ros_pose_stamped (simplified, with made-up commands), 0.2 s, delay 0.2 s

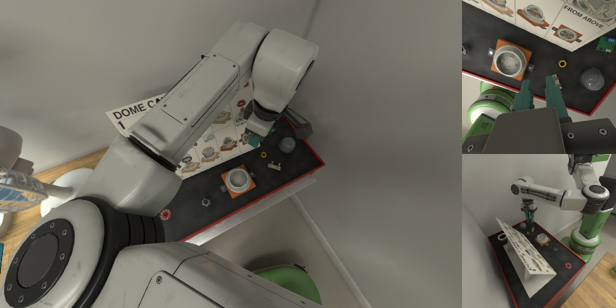R 718 69 193, 3 5 -100, 75 -66 -1, 21. Base. Head -11 64. Camera 503 183 572, 43 -8 -90, -19 -98 0
pose: {position: {x: 0.7181, y: 0.0685, z: 0.1931}, orientation: {x: -0.911, y: -0.412, z: -0.025, w: 0.014}}
gripper: {position: 0.0214}
base: {forward: 0.0000, left: 0.0000, turn_left: 0.000}
head: {pan: -0.192, tilt: 1.118}

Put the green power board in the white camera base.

pose: {position: {x: 0.7822, y: 0.0042, z: 0.1490}, orientation: {x: -0.767, y: -0.639, z: -0.034, w: 0.031}}
head: {pan: -0.193, tilt: 1.116}
